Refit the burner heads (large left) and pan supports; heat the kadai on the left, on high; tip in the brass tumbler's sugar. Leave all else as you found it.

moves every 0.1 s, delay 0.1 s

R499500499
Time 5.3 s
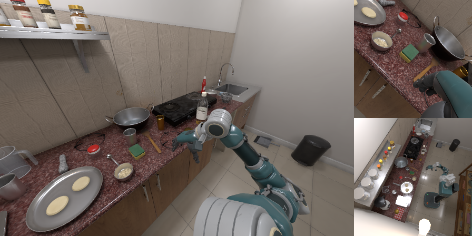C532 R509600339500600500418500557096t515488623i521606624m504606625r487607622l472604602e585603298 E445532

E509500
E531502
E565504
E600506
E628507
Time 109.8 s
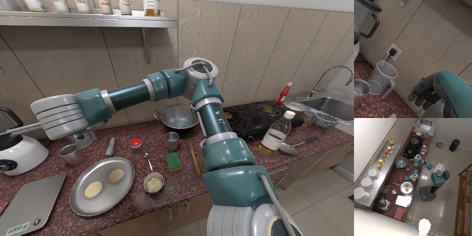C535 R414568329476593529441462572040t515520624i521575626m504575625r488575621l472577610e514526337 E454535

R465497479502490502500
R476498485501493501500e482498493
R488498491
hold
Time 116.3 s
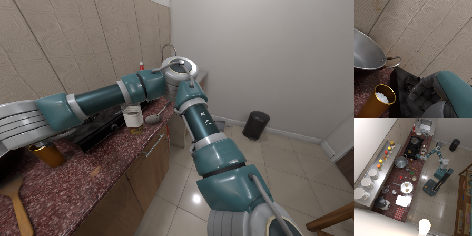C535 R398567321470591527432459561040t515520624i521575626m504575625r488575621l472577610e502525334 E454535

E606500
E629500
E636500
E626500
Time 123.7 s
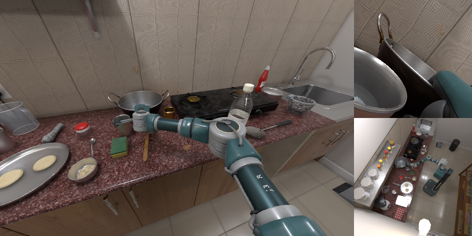C535 R448599394485584552478446581000t516536624i521549624m504549623r487549622l472576609e538560314 E502535

R500474497508500502500t503533484i498485493m500498499l500499500
R499469497509500502500
R500467496510500502500i498487494m500501500r500498499l500499500e502482500
R500474496509500501500e501484500
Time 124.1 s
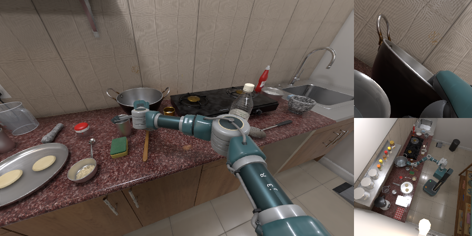C535 R448590394484580557479441578000t517534624i521547624m504547622r488547621l472575609e539556314 E502535

R501483498507500501500e501491500
R500493498505500501500t502534484m500497499r501496498l500499500
R501498499
hold
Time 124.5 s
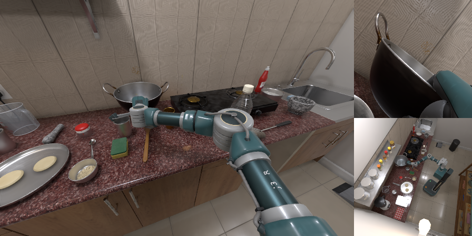C535 R448587393484578560480437575000t517534624i522547624m504548622r487548621l472575609e539553314 E502535

R501495498505500501500
Re500502500
hold
hold
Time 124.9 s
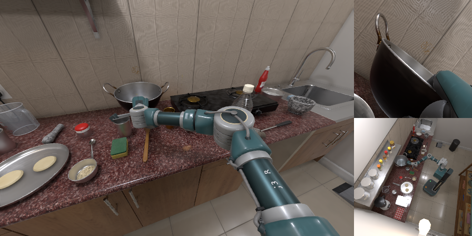C535 R448586393483577561480436574000t517533624i522547624m504547622r487547621l472574609e539552314 E502535

hold
R500496498505500501500
R500494498t501535483i497489494e499503501
R502483498e501500501
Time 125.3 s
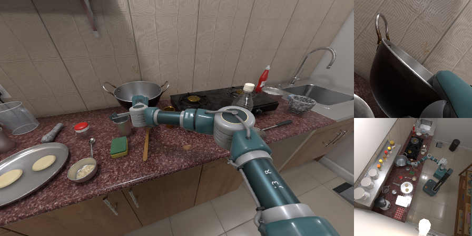C535 R448585394483577562480436574000t517533624i522546624m504547622r487547621l472574609e539551313 E502535

R504470499e504493500
R506458499504501500500e505481498
R507454497e504480498
R514455498e509480498
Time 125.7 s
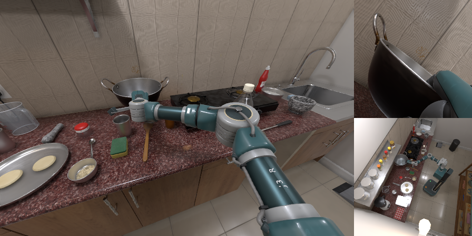C535 R450577394483577562480436574000t516532625i523546623m504546622r487547621l472575609e540547313 E502535

R522459500e518482497
R533471502503501500500e526488497
R540483502503502500500e531494497
R544493503502502500500e535499496
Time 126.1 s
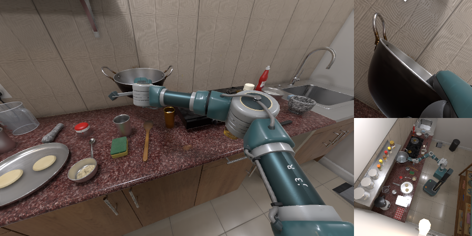C535 R458562395485577562480436575000t516533624i523546623m504546622r487547621l472575609e547539312 E502535

R544496503e536502495
R544497503503502500500t501536483i496490496l501499500e534504494
R543497502e533504493
R543497503503502500500e532504492
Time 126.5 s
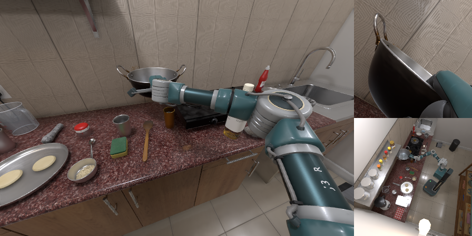C535 R475562396487578561482438576000t516532625i524546624m504546622r487547621l472575609e561538309 E502535

R544497503e531504491
R544498503503502500500e530505490
R543497503503502500500i495490494e529505489
R542496503e527505489
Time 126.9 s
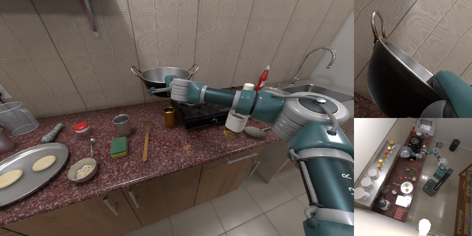C535 R495562398489579560483439577000t516532625i524545624m504546622r487548621l473574609e577538303 E502535

R542497503503501500500e526506488
R543497503503502500500e525505487
R543497503503502499500i498491496m501498499e524506487
R543496502e524506486
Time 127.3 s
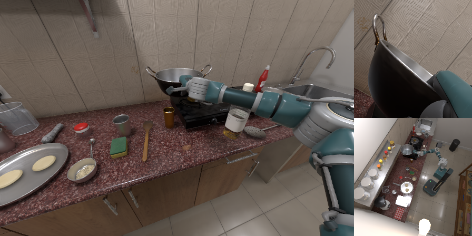C535 R513563400491580559485440579000t516532625i521546623m504546622r487547621l473574609e587539298 E502535

R541496502503501500500e521506487
R534496502503501500500e517507489
R525496501e511505493
R513496500e506505497
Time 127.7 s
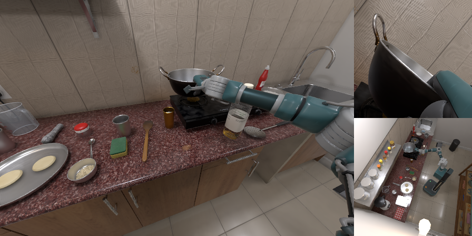C535 R527563401492581558485441579000t515532624i521546624m505546622r487547621l473574609e593539293 E502535

Re502505500
Re499505502
Re499505502
Rt502537483i499491496l499500500e500505502
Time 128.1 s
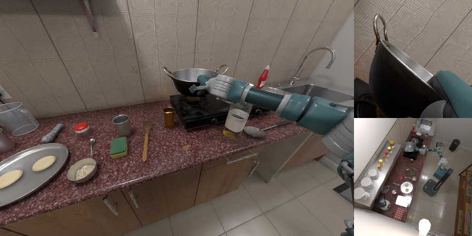C535 R530563402493581558485441580000t515532624i521546624m505546622r487547621l473574609e595539292 E502535

R500496498e500505502
Re500505502
Re499505502
R499497498e500506502
